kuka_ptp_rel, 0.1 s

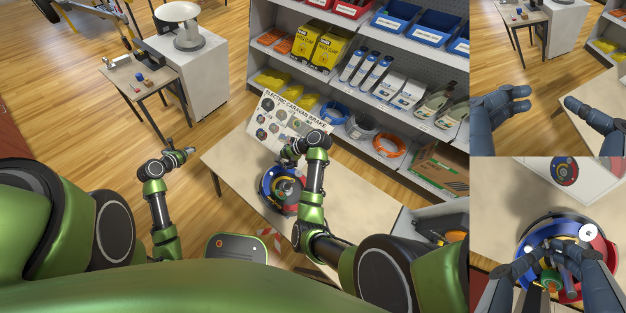R joints 5 8 103 43 -108 101, 506 -185 960, 1 1 -100, -3 -100 -1, 8, tips 0 -13 144, 12 12 146, -12 13 146. L joints 25 -19 128 47 -70 66, 493 319 1026, 72 26 -64, 34 -94 0, 44, tips 0 31 129, 12 -30 131, -12 -30 131. Torso joints 719. Base. Camera 99 8 1708, 49 6 -87, 12 -99 0

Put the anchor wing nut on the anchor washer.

R: PTP_REL {A1 2.25, A2 -0.16, A3 -0.24, A4 -0.17, A5 0.73, A6 0.12}
R: GRIP(0.0)
L: GRIP(43.4)
